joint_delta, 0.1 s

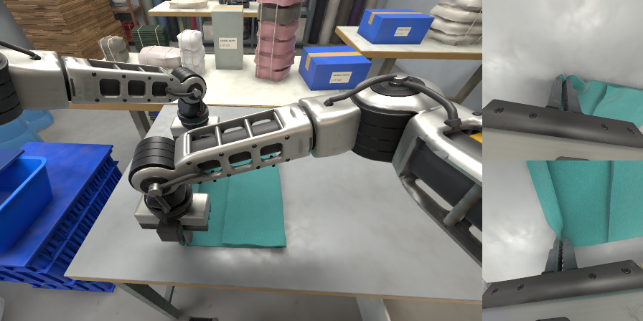R joints 86 -8 -101 94 -95 78 -78, 296 126 756, 0 3 -100, 2 -100 -3, 4. L joints 95 25 -113 76 -80 70 -129, 521 130 756, 0 -2 -100, 3 -100 2, 6. Torso joints 288. Base. Head 3 46. Camera 120 4 1163, 70 4 -72, 5 -100 0

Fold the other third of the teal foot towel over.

R500507503506502497499496 L503495500496500506502501 E499500
